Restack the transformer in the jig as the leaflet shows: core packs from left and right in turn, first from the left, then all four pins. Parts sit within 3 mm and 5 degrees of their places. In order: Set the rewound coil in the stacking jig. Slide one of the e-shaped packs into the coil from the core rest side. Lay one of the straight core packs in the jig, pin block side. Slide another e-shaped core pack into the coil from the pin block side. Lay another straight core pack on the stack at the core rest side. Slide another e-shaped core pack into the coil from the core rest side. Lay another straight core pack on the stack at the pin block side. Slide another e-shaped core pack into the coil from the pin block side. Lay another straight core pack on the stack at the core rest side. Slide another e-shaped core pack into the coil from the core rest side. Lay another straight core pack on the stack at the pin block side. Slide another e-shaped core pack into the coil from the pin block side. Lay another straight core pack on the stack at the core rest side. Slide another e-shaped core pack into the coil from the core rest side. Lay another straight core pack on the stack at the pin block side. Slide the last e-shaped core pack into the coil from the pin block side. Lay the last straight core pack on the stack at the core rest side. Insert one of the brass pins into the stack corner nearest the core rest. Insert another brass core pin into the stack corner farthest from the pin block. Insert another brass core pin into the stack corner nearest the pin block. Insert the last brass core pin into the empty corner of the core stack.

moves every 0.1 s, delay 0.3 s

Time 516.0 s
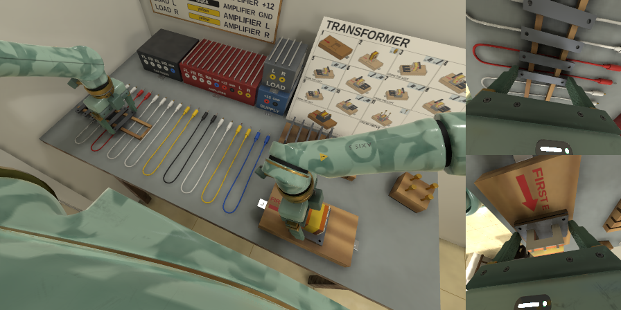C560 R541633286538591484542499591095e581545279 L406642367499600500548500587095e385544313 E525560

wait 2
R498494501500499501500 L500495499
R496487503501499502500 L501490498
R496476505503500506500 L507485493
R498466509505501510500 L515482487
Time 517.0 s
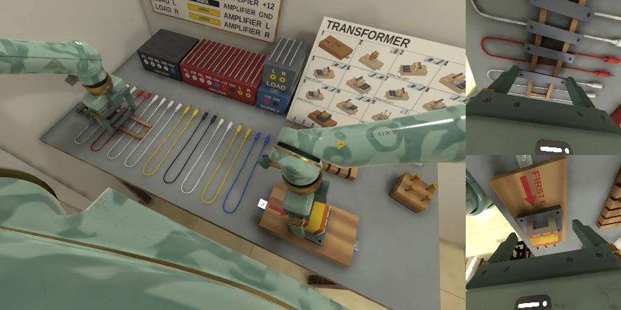C560 R539623288530595488542499591110e587539277 L409636364499600500548500588095e382542309 E525560

R527492540511500524500 L547498471500514500500
R529500541512500524500 L547498471499520500500e513500515
R530507541512500524500 L548498472499528499500e518500519
R529512541511500524500 L547497472499534499500
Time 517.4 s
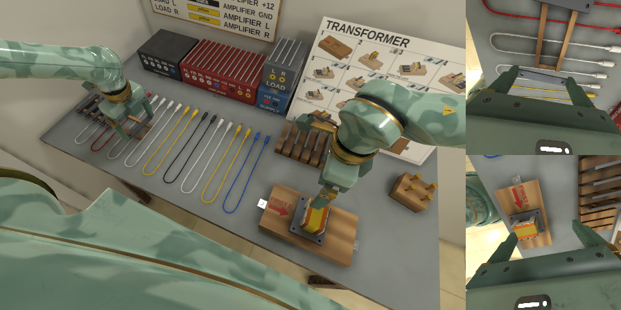C560 R547610301497600501542500591110e608536262 L427633353499600501554500584095e383542310 E525560

R528518540511501524500 L546497471499538500500
R526522537511501523500 L546496472500539500500
R522527530510501519500 L547496471500540500500
R515529523508500514500 L547495471500540500500e537504524
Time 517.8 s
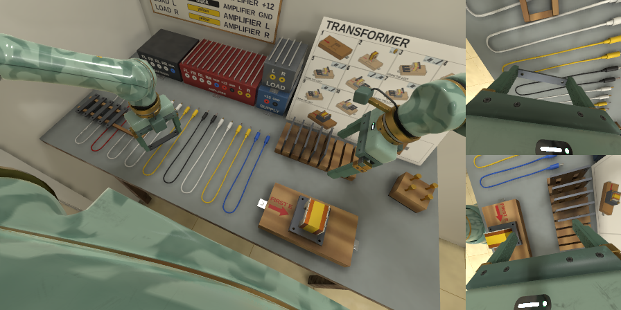C560 R560613322458589518541501591110e617552247 L451632339499600500587501550095e393543320 E525560

R506527514504500508500 L546494471499539499500e542501523
R500522507502501504500 L545494471499539499500
R497514502 L545493470500539500500
R498506500 L546492470500539500500
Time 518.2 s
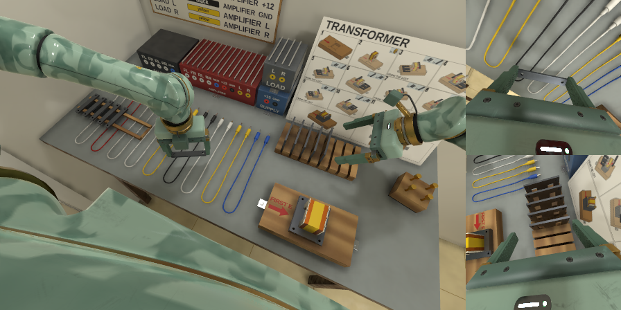C560 R568622333438573528541500591110e613563248 L469631328499600501600501498095e404545328 E525560

R499502500 L546491470500540499500
L545491471499540499500
L545491471499539500500
L545490470500539500500
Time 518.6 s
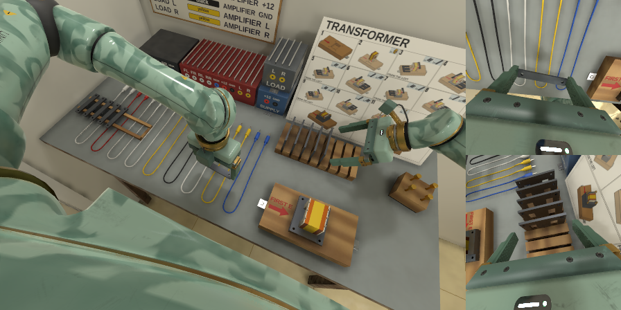C560 R568629335435570530542500591110e610567249 L489628315499600500581501442095e426546336 E525560

L545489470500539499500
L545489470500539499500
L544488470499536499500
L544488470499533499500
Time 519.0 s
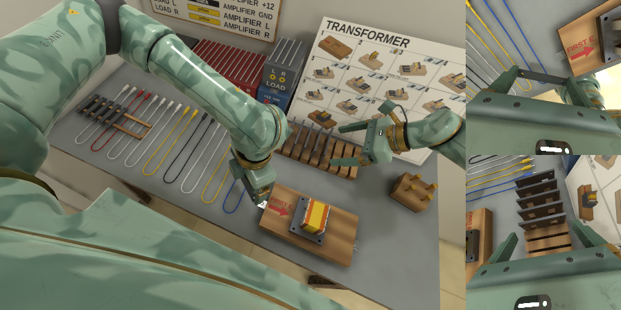C560 R568629335435570530542500591110e610568249 L509624303499600500533501406095e451546337 E525560

L544488470500527499500
L545488471500521499500
L545490472500513499500
L543495474500507499500
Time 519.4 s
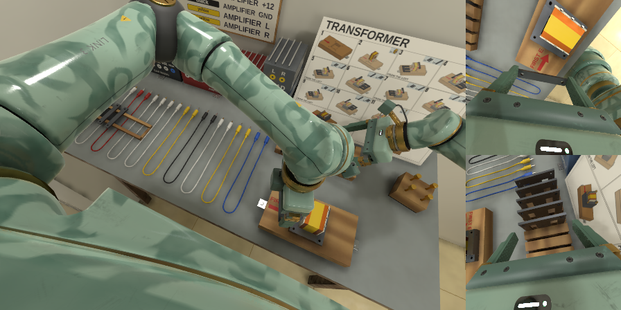C560 R568629335435570530542500591110e610568249 L529620290499600500479499402095e473546331 E525560

L537505483
L529517494
L515529505
L503535513
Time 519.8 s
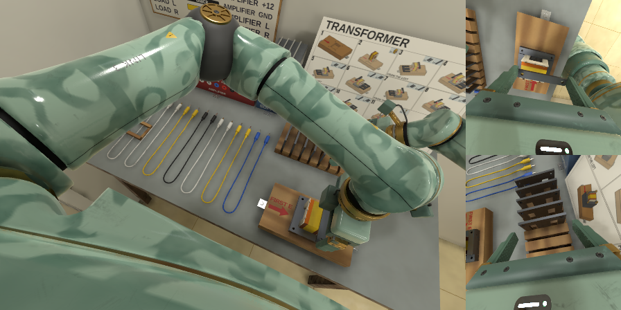C560 R568629335435570530542500591110e610568249 L550616276499600500457500410095e495547317 E525560

L496531513
L494522509
L496513505
L498506502
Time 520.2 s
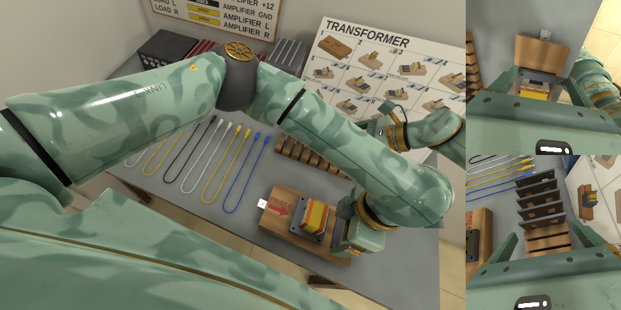C560 R568629335435570530542500591110e610568249 L556627278499600500457500410095e496555314 E525560

hold
L499500500
hold
hold
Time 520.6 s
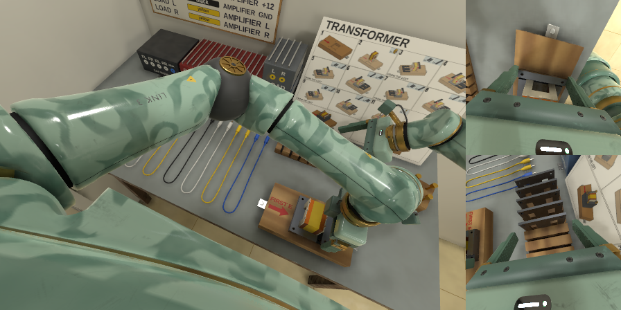C560 R568629335435570530542500591110e610568249 L555634280500600500457500410095e494559314 E525560

hold
R497503501 L499500500
R495507502 L498501501
R493511503 L496503501
R492512504 L496503501
R493509503 L497502501
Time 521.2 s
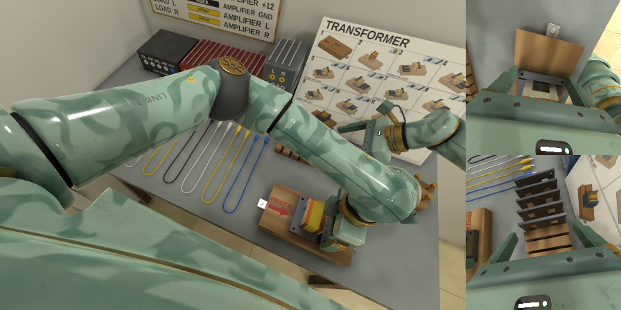C560 R567630336435570530542500591110e609568250 L554634281500600500457500410095e494559314 E525560

R496505501 L498501500
R499502500
hold
hold
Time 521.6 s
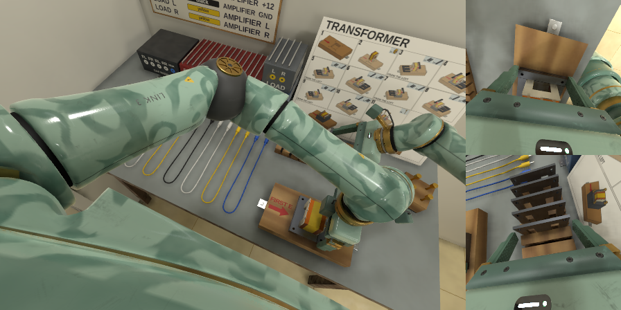C560 R565634337435570530542500591110e606571252 L553635281500600500457500410095e493560315 E525560

R500499500500500500475
hold
hold
hold
hold
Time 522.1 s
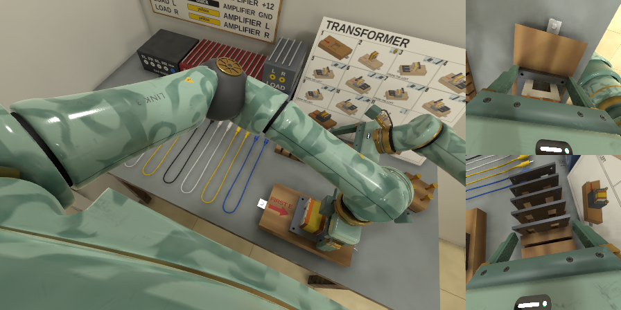C560 R565635337435570530542500591097e606571252 L553635281500600500457500410095e492560315 E525560

hold
L500500500500500500515
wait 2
L499499499
hold
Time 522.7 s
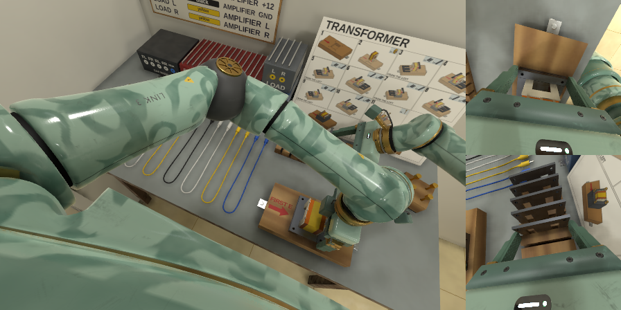C560 R565635337435570530542500591095e606571252 L553635281500600500457500410110e493560315 E525560

hold
hold
R500496499 L498495501
R499491499 L495489503
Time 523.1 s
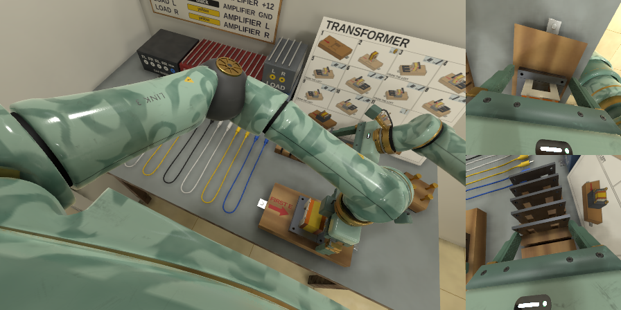C560 R565635337435570530542500591095e606571252 L553635281500600500457500410110e492560315 E525560

R499482500 L486485508501497501500
R499473500499500500500 L475483514501493502500
R499465498497503501500 L464485520502488503500
R499460495494507503500 L457489525503483504500
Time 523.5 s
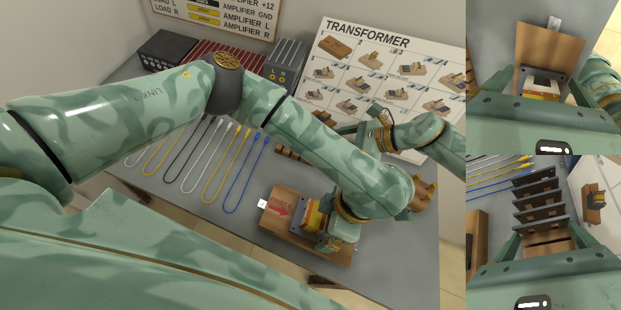C560 R564632337435570530542500591095e606570252 L551632282500600500458500409110e492559316 E525560

R499460489488514507500 L453492527504478505500
R498464483481520510500 L452494527504476505500
R498470477476525512500 L451495527505475505500
R497474473473529513500 L451495527506475505500
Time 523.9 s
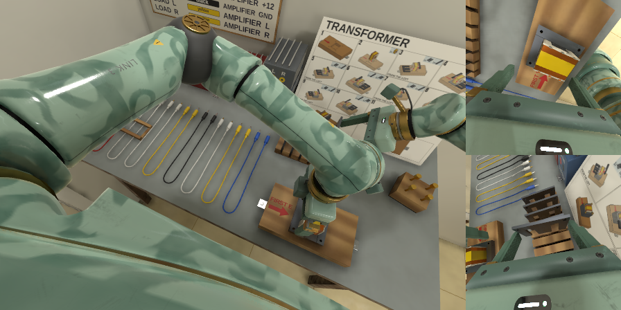C560 R565615335436571530552512584095e614561248 L533626293494600504482503402110e478549328 E525560

R497479470472530513500 L452496527506475505500
R497483467472530513500 L452497528507475505500
R496486465472531513500 L451497528507475505500
R496489464472531514500 L451497528508475504500
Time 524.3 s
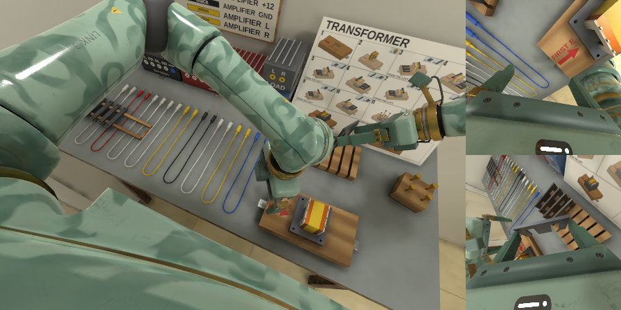C560 R564605325436570530573545552095e620555241 L514624303487599508514509401110e467543334 E525560

R497493463472530514500 L451498528509475504500
R497497463472530514500 L451498528509475504500
R496501463472530513500 L451498528510476503500
R496504463472530513500 L451498528510476502500
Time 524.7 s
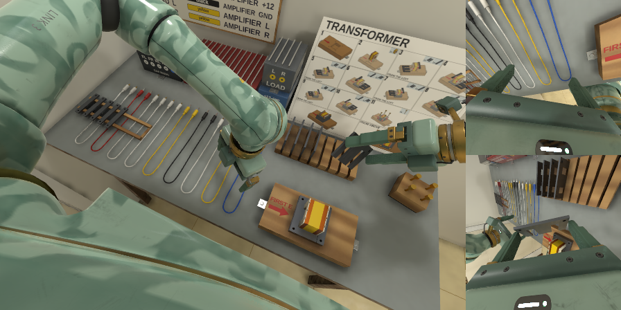C560 R563599308436570530569570484095e627550224 L491623317477597512552523418110e447535338 E525560

R497508464471530514500 L452498528511476502500e455501494
R497513466471531514500 L452499528512476502500e450512490
R497519470472531513500 L451499528512477502500e453511487
R498524473472530513500 L450499528512477502500e455510484
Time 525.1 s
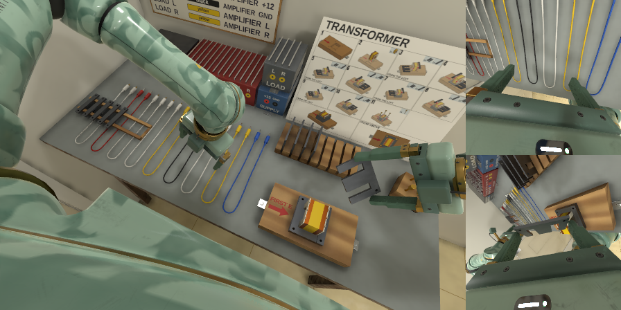C560 R562601294436570530541565436095e628549214 L473622327471594516574533442110e433532338 E525560

R499529478473529513500 L451499528513477502500e460507483
R499533483474528512500 L451500529514477501500e463505481
R498536489478523510500 L452500529514478501500e464508479
R497535494484517507500 L451500528514478500500
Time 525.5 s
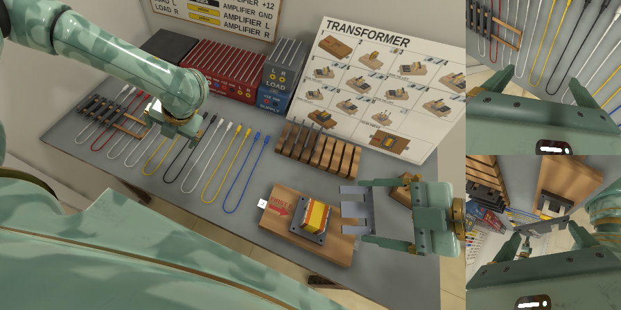C560 R561611281435570530486529405095e628550202 L449621341461590521589543482110e408537330 E525560

R497527498491510504500 L451500528515478500500
R497518500496505501500 L452500528515479500500
R498511500 L452501528516479500500
R498505500500500500500 L452501528516479499500
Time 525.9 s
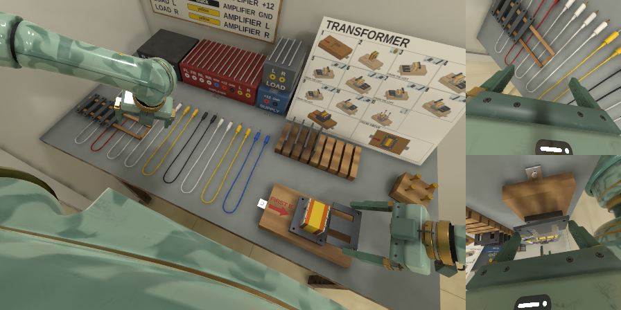C560 R560625278435570530460502408095e627554203 L431622352455586524589542516110e396539323 E525560

L452501528517480499500
L452501527517481499500
L453502527517481498500
L453503528518481498500
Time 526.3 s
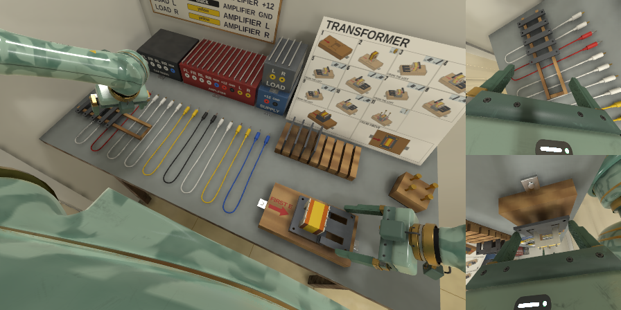C560 R559630278435570530458500409095e627557205 L410622364447580528579533552110e388540316 E525560

L454505528517483498500e500501500
L455508526515486499500e503502503
L461511523511490499500e506505506
L468516519507494499500e508507507
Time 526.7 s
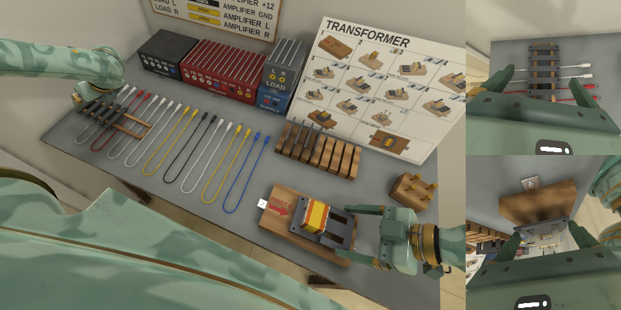C560 R559629278435570530458500409095e627557205 L389624376441574531560515579110e385542312 E525560

L479517513504498500500e510508509
L489516507
L496511503501500500500
L498505501
